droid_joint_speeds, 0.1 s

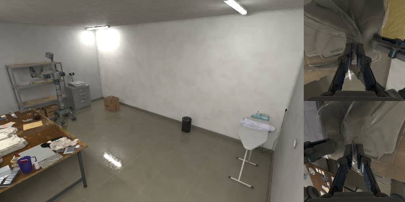R joints 106 -7 -82 45 -75 76 57, 594 166 1387, 17 47 -86, -1 -88 -48, 7. L joints 92 37 -57 63 -80 103 -155, 599 235 1391, 9 -49 -87, -15 -87 47, 7. Torso joints 568. Base. Camera -4712 1900 2205, 56 -76 -34, -80 -59 0

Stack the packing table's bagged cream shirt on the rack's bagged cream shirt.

[0.01, 0.03, 0.00, 0.07, 0.00, -0.01, 0.04, 0.95, 0.00, 0.02, 0.01, 0.05, 0.01, 0.00, 0.03, 0.94, 0.000, 0.037, 0.018, -0.01]
